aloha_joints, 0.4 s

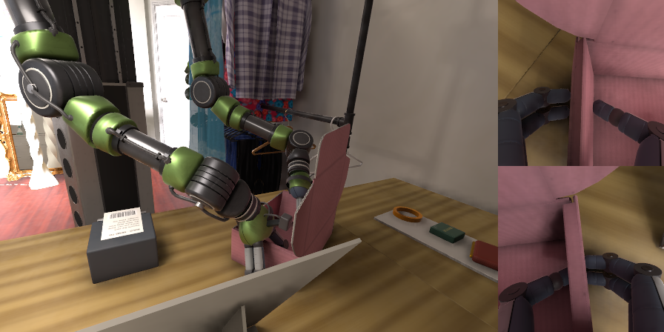R joints -19 11 60 47 -43 69, 580 -13 809, 49 1 -87, 2 -100 1, 4, tips 0 -9 128, 12 11 130, -12 11 131. L joints 12 5 67 56 -65 46, 570 212 815, 51 -7 -86, 0 -100 8, 25, tips 0 21 128, 12 -20 129, -12 -20 130. Torso joints 769. Base. Camera 755 -370 1174, -55 77 -32, 80 60 4
[0.201, 0.091, 1.168, 0.984, -1.138, 0.809, 0.20, 0.000, 0.021, 0.128, 0.012, -0.020, 0.129, -0.012, -0.020, 0.130, -0.332, 0.187, 1.055, 0.822, -0.744, 1.209, 0.03, 0.000, -0.009, 0.128, 0.012, 0.011, 0.130, -0.012, 0.011, 0.131, 0.769, 0.000, 0.000, 0.000]

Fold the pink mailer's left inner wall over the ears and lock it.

[0.199, 0.109, 1.087, 1.008, -1.090, 0.746, 0.18, 0.000, 0.020, 0.128, 0.012, -0.020, 0.129, -0.012, -0.020, 0.130, -0.338, 0.180, 1.038, 0.850, -0.705, 1.160, 0.00, 0.000, 0.002, 0.120, 0.012, 0.000, 0.125, -0.012, 0.000, 0.125, 0.766, 0.000, 0.000, 0.000]
